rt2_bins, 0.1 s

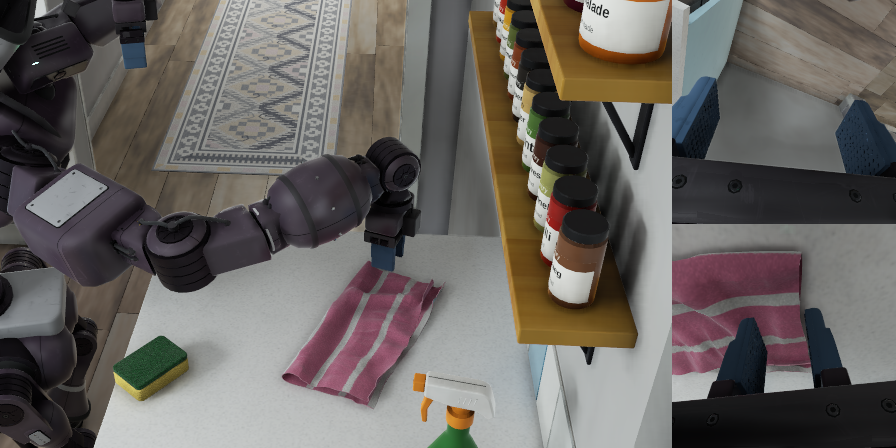R 833 -462 54, -1 -4 -100, 57 82 -4, 33. L 456 -52 269, 0 0 -100, 0 100 0, 94. Camera 501 -1605 990, 17 79 -59, 98 -20 1

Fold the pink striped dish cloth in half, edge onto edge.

0 130 127 123 130 127 128 178 128 128 128 128 128 128 0
